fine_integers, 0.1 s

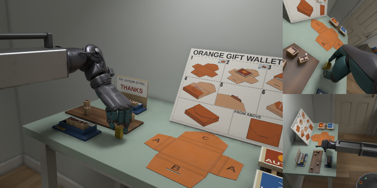R 673 -325 36, -1 0 -100, -24 -97 0, 16, tips 15 23 122, 15 71 123, 6 37 87, -8 32 78, -18 32 70. Base. Camera 82 -575 343, 91 29 -29, 31 -95 6
67253,-32534,3620,31155,-3755,-136,1570,1476,2327,12205,1487,7128,12273,641,3666,8719,-842,3175,7803,-1803,3196,7040,0,0,0

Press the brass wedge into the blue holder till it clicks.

67246,-32534,3624,31156,-3758,-140,1067,1476,2827,12205,1487,6828,12273,639,3676,8720,-921,3117,7733,-1802,3266,7044,-2,-3,5
